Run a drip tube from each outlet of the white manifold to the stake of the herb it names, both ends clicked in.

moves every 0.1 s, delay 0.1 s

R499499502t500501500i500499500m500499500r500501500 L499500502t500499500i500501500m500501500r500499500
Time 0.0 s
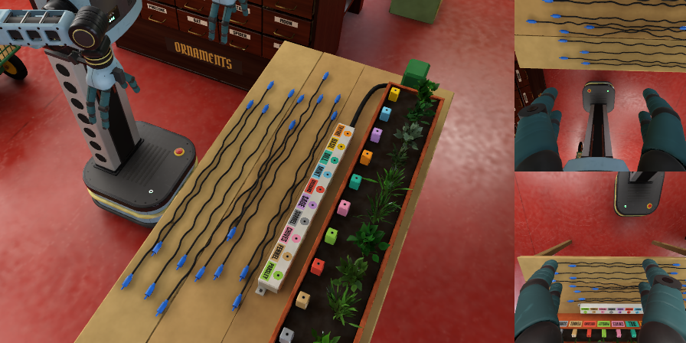C553 R413708455500600500542500591112t519434631i519566631m481566631r481434631e338662470 L480701524500600500458500409112t519566631i519434631m481434631r481566631e446664591

Rt500512500i500488500m500488500r500512500 Lt500488500i500512500m500512500r500488500
hold
Rt500511499i500489499m500489499r500511499 Lt500489500i500511500m500511500r500489500
Rt500511499i500490499m500490499r500510499 Lt500489500i500511500m500511500r500489500
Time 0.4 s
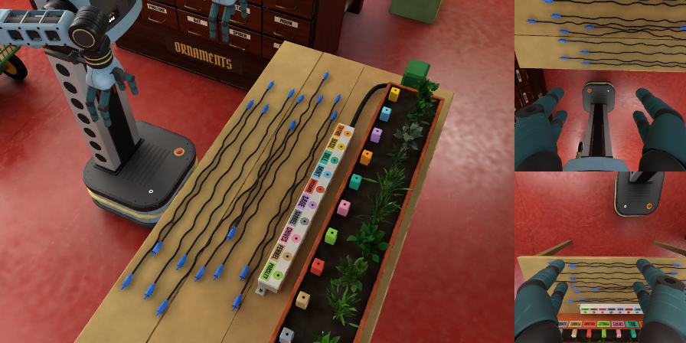C553 R413708456500600500542500591094t519445631i519556632m481556632r481444632e338662470 L480701524500600500458500409095t519555631i519444631m481444631r481556631e446664591

Rt500512500i500489500m500489500r500511500 Lt500489500i500511500m500511500r500489500
Rt500513500i500488500m500488500r500512500 Lt500489500i500511500m500511500r500489500
Rt500513500i500488500m500488500r500512500 Lt500489500i500511500m500511500r500489500
Rt500512500i500488500m500488500r500512500 Lt500489500i500511500m500511500r500489500
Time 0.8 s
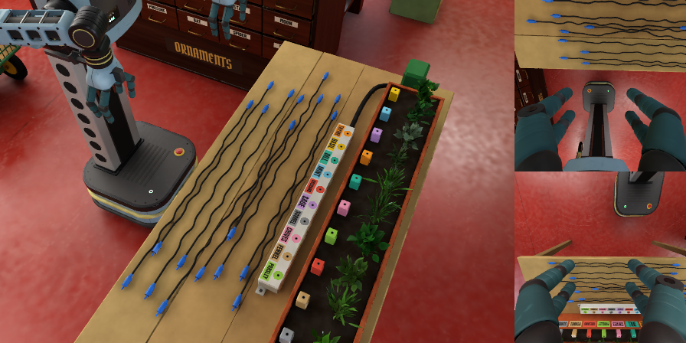C553 R413708456500600500542500591067t519460631i519543631m481543631r481457631e338662470 L480701524500600500458500409070t519542631i519456631m481456631r481544631e446664591

Rt500512500i500488500m500488500r500512500 Lt500489500i500511500m500511500r500489500
Rt500512500i500488500m500488500r500512500 Lt500488500i500512500m500512500r500488500
Rt500512500i500488500m500488500r500512500 Lt500488500i500512500m500512500r500488500
Rt500507500i500488500m500488500r500512500 Lt500494499i500512499m500512499r500488499
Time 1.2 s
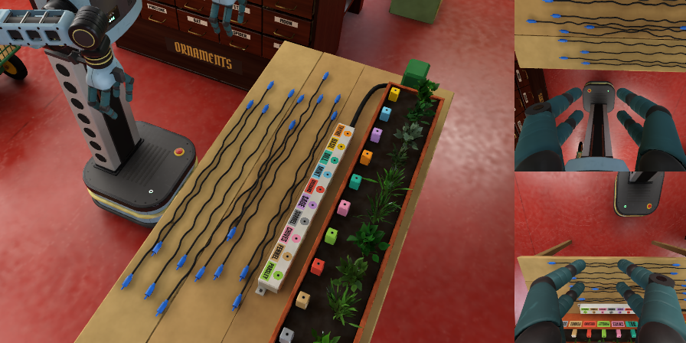C553 R413708456500600500542500591039t519475631i519530631m481530631r481470631e338662470 L480701524500600500458500409043t519528632i519469632m481469632r481531632e446664591

Rt500505500i500493500m500493500r500507500 Lt500494499i500506499m500506499r500494499
Rt500503500i500494500m500494500r500506500 Lt500496500i500506500m500506500r500494500
Rt500503499i500495498m500495498r500505498 Lt500496499i500506498m500506498r500494498
Rt500511496i500483494m500483494r500517494 Lt500487495i500521492m500521492r500479492
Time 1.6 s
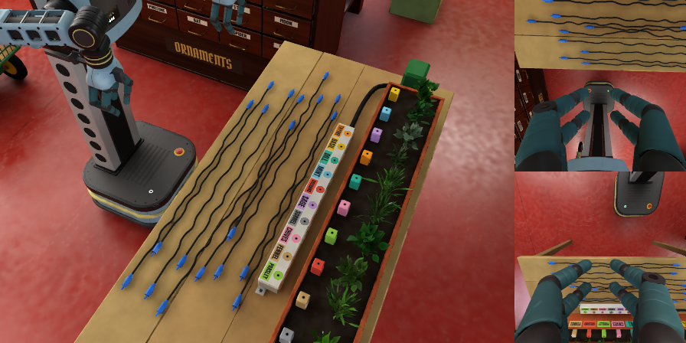C553 R413708456500600500542500591022t519482631i519520631m481520631r481480631e338662470 L480701524500600500458500409026t519520631i519478631m481478631r481522631e446664591

Rt500504499i500494498m500494498r500506498 Lt500495499i500508498m500508498r500492498
Rt500508498i500488496m500488496r500512496 Lt500490497i500515495m500515495r500485495
Rt500494502i500507503m500507503r500493503 Lt500507503i500490504m500490504r500510504
Rt500494502 Lr500510504
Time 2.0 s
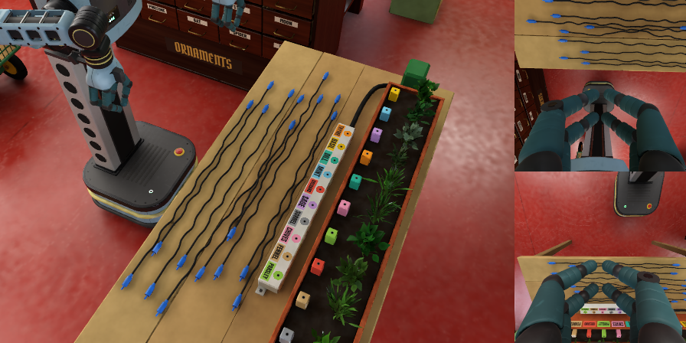C553 R413708456500600500542500591003t519489629i519509628m481509628r481491628e338662470 L480701524500600500458500409002t519511628i519493627m481492627r481508627e446664591

hold
hold
hold
hold
Lr500501500
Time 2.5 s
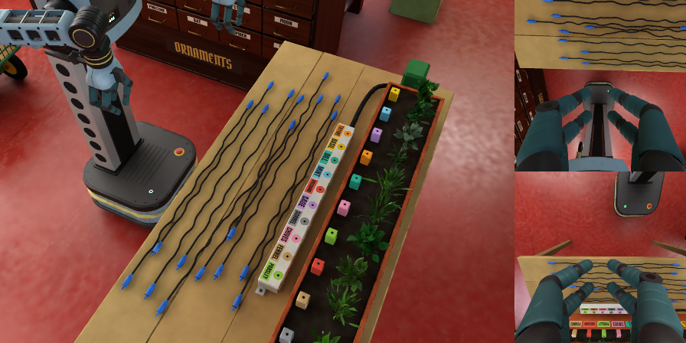C553 R413708456500600500542500591018t519483631i519517631m481517631r481483631e338662470 L480701524500600500458500409023t519519631i519480631m481480631r481519631e446664591

hold
R499499502 L498499504
R499499503
hold
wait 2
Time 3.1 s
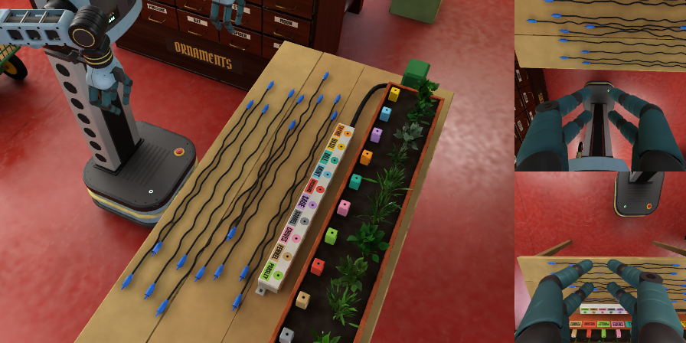C553 R413708456500600500542500591019t519483631i519517631m481517631r481483631e338662470 L480701525500600500458500409023t519519631i519480631m481480631r481519631e446663592

hold
B502500500
B508499500
R500499501 B516497499
B525495499
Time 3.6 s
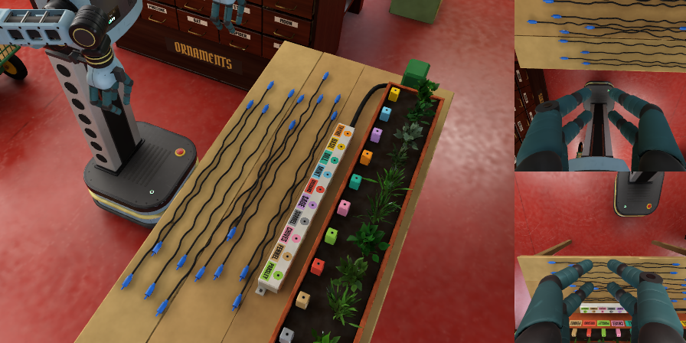C553 R414707455500600500542500591019t519483631i519517631m481517631r481483631e339662469 L481701524500600500458500409023t519519631i519480631m481480631r481520631e447663591

B533494499
B540493499
B545492499
B550491499
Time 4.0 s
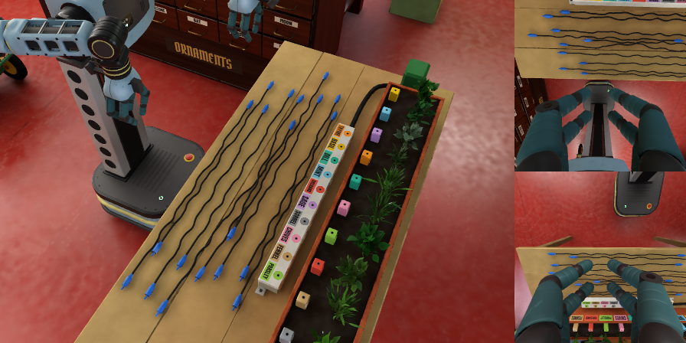C553 R426708446500600500542500591019t519483631i519517631m481517631r481483631e350662462 L494701514500600500458500409023t519519631i519480631m481480631r481520631e458664583

B554490498
B556490498
B556490498
B555490499
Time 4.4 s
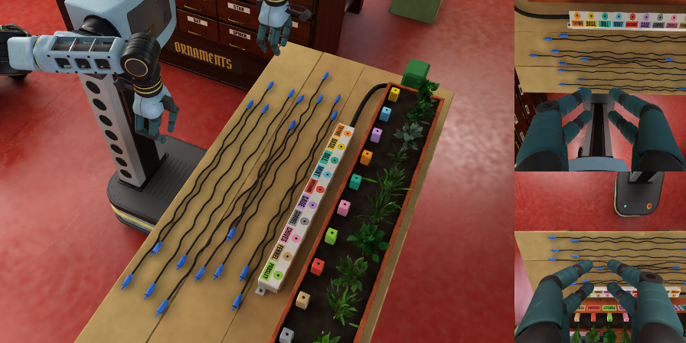C553 R443708434500600500543500590019t519483631i519517631m481517631r481483631e368662448 L510701502500600500457500409023t519519631i519480631m481480631r481520631e477664569

B554491499
B551491498
B546492498
B540493499
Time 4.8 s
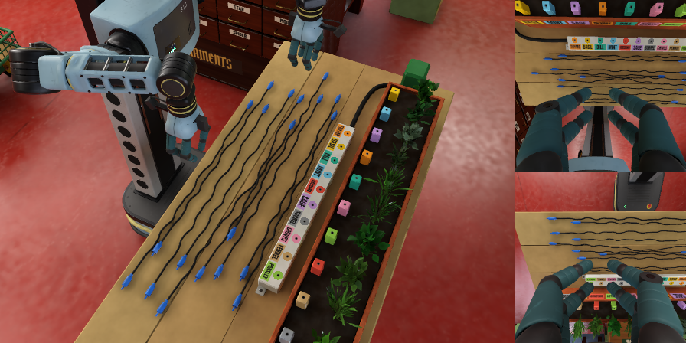C553 R464708418500600500543500590019t519483631i519517631m481517631r481483631e387662435 L532701486500600500457500410023t519519631i519480631m481480631r481520631e496663555

B533494499
B526495499
B517497500
B509499500
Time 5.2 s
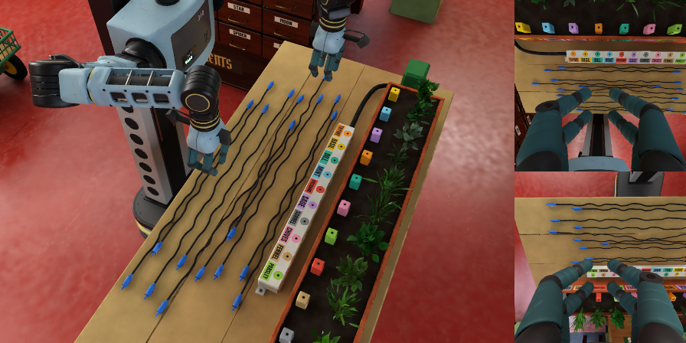C553 R475708410500600500543500590019t519483631i519517631m481517631r481483631e398663426 L543701478500600500457500410023t519519631i519480631m481480631r481520631e509663547

hold
hold
hold
hold
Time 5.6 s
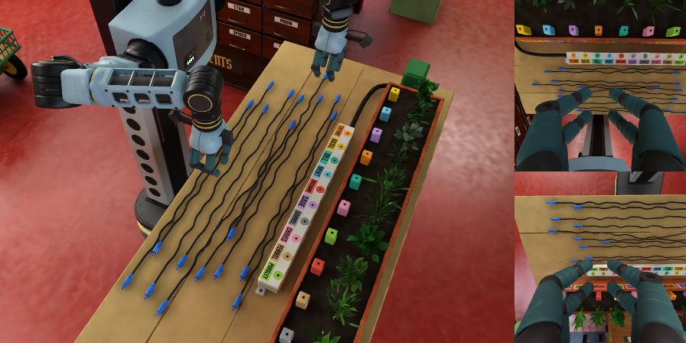C553 R475707410500600500543500590019t519483631i519517631m481517631r481483631e400662425 L543701478500600500457500410023t519519631i519480631m481480631r481520631e511663545

hold
hold
hold
hold
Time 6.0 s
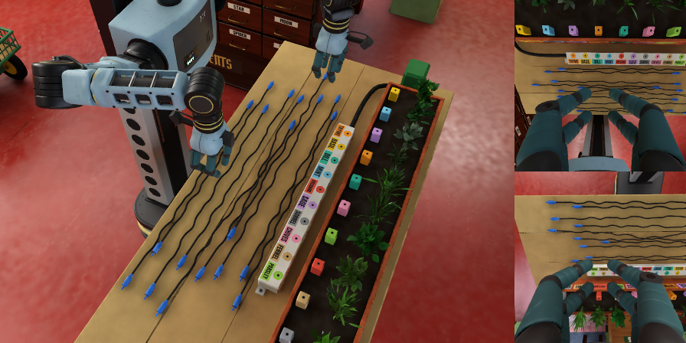C553 R476708409500600500543500590019t519483631i519517631m481517631r481483631e401662425 L544701477500600500457500410023t519519631i519480631m481480631r481520631e511663545

hold
hold
hold
L499501501
L496504497497500503500
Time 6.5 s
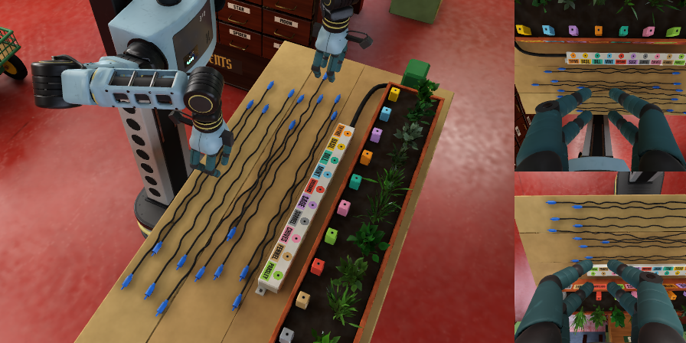C553 R475708410500600500543500590019t519483631i519517631m481517631r481483631e401662425 L544701477500600500457500410023t519519631i519480631m481480631r481520631e511663545

L492511490494499506500
L486519482489497512500
L479526472485495518500
L471528464481492524500
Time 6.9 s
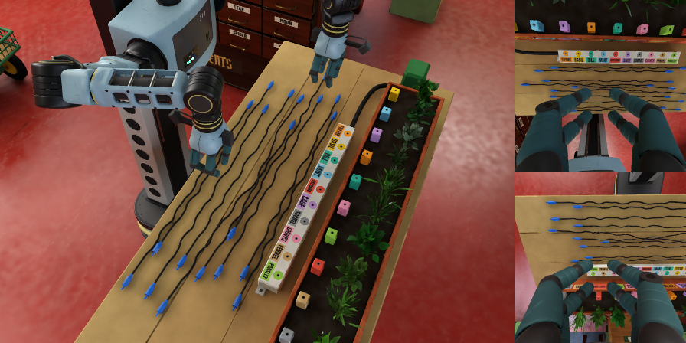C553 R475708410500600500543500590019t519483631i519517631m481517631r481483631e401662425 L541704474493600494458492410023t519519631i519480631m481480631r481520631e512665545

L463527457478488531500
L456521452475482539500
L453510450474476547500e529532513
L457496450476470555500
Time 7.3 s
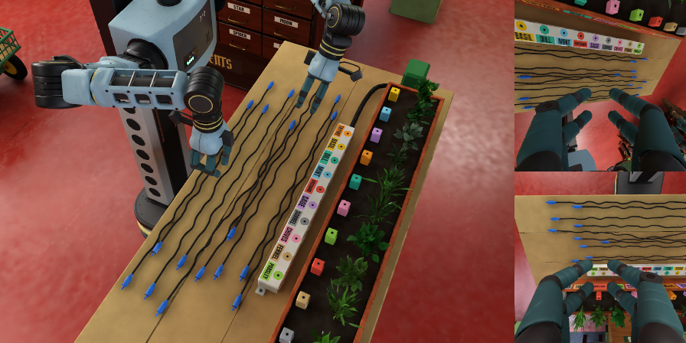C553 R475708410500600500543500590019t519483631i519517631m481517631r481483631e401662425 L529714459464588469478459411023t519519631i519480631m481480631r481520631e520672547

L468482453479463563500
L485472459485458571500
L508468468491454579500
L534474480499452586500
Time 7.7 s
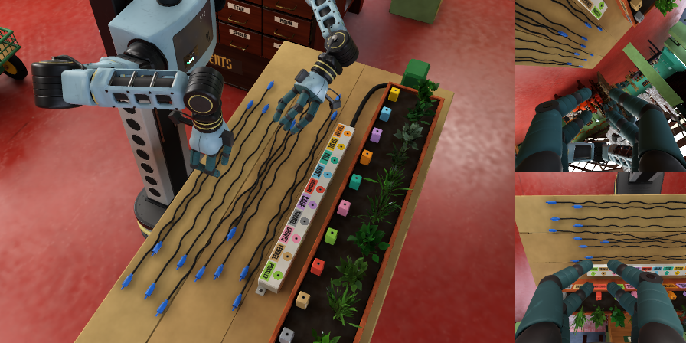C553 R475708410500600500543500590019t519483631i519517631m481517631r481483631e401663425 L517709440440539430547446430023t519519631i519480631m481480631r481520631e529685553

L556490494506452592500
L570515510513454595500
L571541525519456591500
L563559538526458570500e505542541
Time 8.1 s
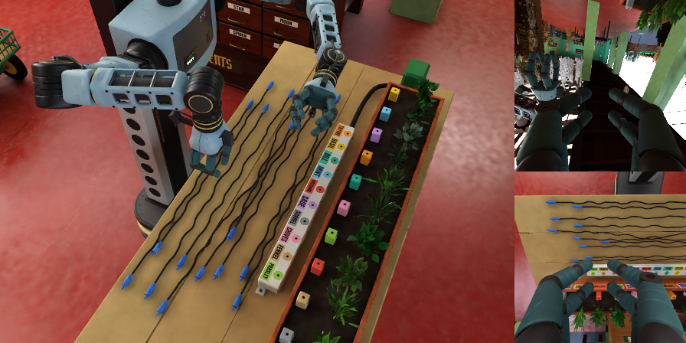C553 R475708410500600500543500590019t519483631i519517631m481517631r481483631e401663425 L533703435475493403592530474023t519519631i519480631m481480631r481520631e537705565

L550566549534461542500e504517538
L539562559542467521500e504495534
L539545569543467516500e504480528
L542522578539462518500e504467523
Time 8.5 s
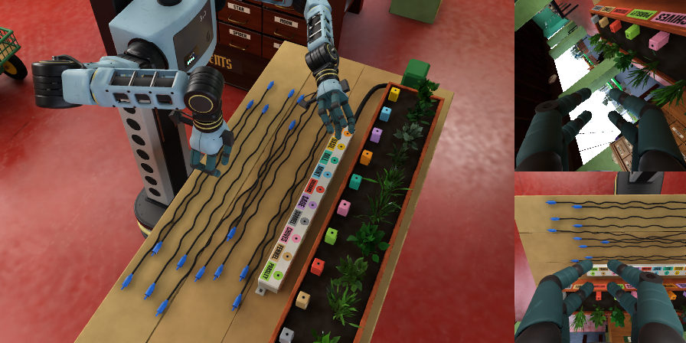C553 R475708410500600500543500590019t519483631i519517631m481517631r481483631e401663425 L553724450520524405554578532023t519519631i519480631m481480631r481520631e538714578

L543502586534455519500
L538489593529452518500
L528481597525451516500
L517488601521450519500
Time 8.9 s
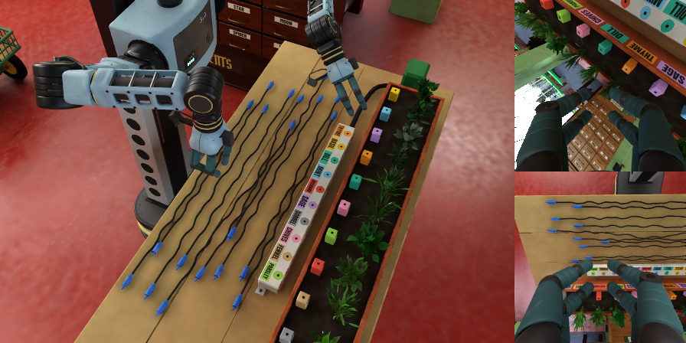C553 R475708410500600500543500590019t519483631i519517631m481517631r481483631e401663425 L568730478547565441511563577023t519520631i519480631m481480631r481520631e539704587

L510511596515453527500e498502521
Re500496499 L504535585509458533500e498526524
L500549573504464535500e496539523
L496550563503469533500e493539524
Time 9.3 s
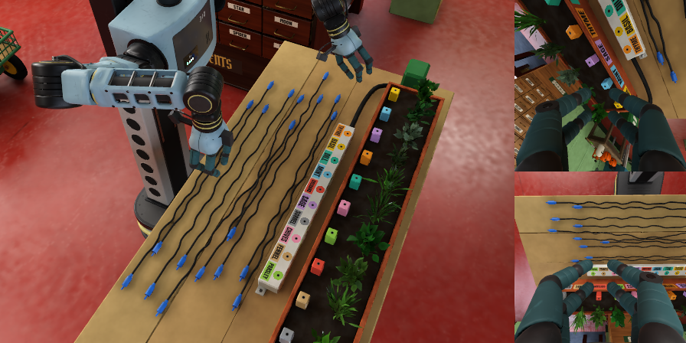C553 R475708410500600500543500590019t519483631i519517631m481517631r481483631e401663425 L572732511545587481452542577023t519520631i519480631m481480631r481520631e538702595

L493544556503473529500e491534523
L491536550504477525500e491527519
L490528543504481520500e491522517
L492521535503485516500e492517514
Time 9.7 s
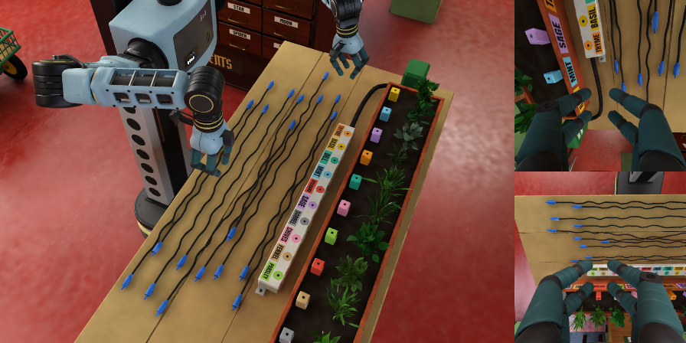C553 R476708410500600500543500590019t519483631i519517631m481517631r481483631e401662425 L569748531516599494419516556023t519519631i519480631m481480631r481520631e535715604

L493516526503489511500e494512510
L495510517502493507500e496509505
L497505509e498504502
hold
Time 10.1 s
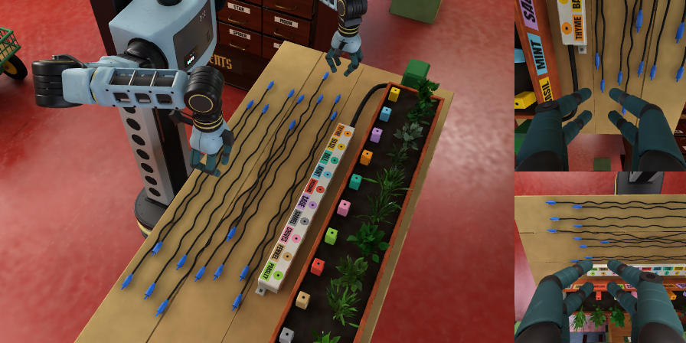C553 R475708410500600500543500590019t519483631i519517631m481517631r481483631e401663425 L566754540502600498410502545023t519519631i519480631m481480631r481520631e533719608

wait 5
L499499500
hold
hold
hold
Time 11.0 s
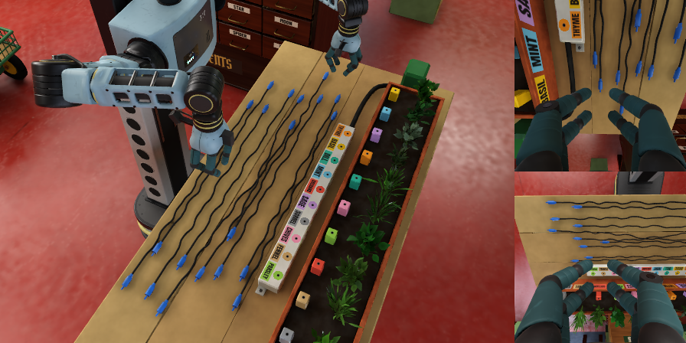C553 R475708410500600500543500590019t519483631i519517631m481517631r481483631e401662425 L566755541500600498410500543023t519519631i519480631m481480631r481520631e532720608

hold
R502501503502498498500
R506503508506495494500e499503499
R513505515511491489500e497505498
R521504522516488483500e495506497
